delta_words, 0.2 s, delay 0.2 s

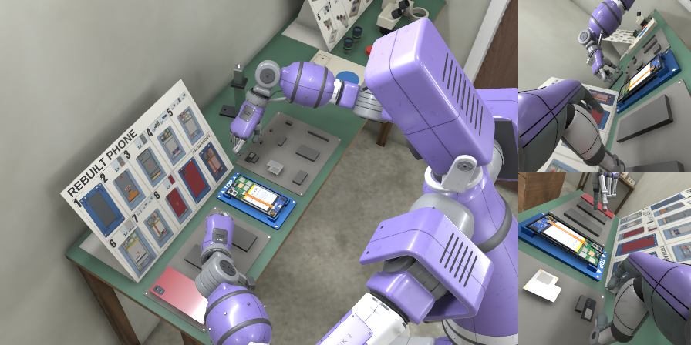R -26 1122 956, -1 100 -2, -61 -2 -79, 26, tips 16 18 107, 16 75 108, 6 43 74, -10 40 66. L -98 1100 665, -26 84 47, -18 44 -88, 55, tips 15 1 125, 15 -94 126, 6 -44 74, -10 -40 66. Base. Camera 1159, 0 79 61, 100 0 0

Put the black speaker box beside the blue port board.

R right 2 down 6 near 2 tipaway 0 close 1t500500500i500501500m500500500r500500500 L right 0 close 1i500500500m500500500r500500500 B500500500
